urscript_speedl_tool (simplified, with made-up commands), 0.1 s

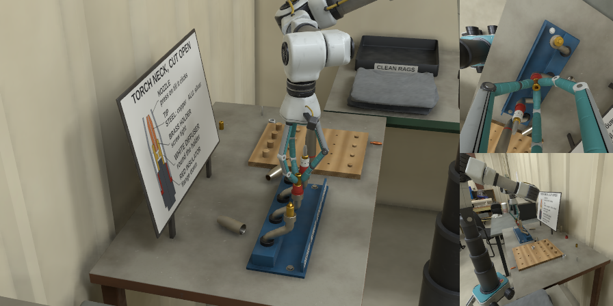R 135 701 1168, 0 100 0, -95 0 32, 9, tips 0 -12 199, 11 4 199, -8 6 199. Base. Camera 869, -1 48 88, 100 2 0

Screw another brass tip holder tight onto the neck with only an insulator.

speedl(in_tool([0.000, 0.000, 0.000, -0.01, 0.00, 0.05]), a=5)
rq_move(255)
set_thumb([0.000, 0.000, -0.011])
set_index([0.000, 0.000, 0.000])
set_middle([0.000, 0.000, 0.000])
set_base([0.000, 0.000, 0.00])
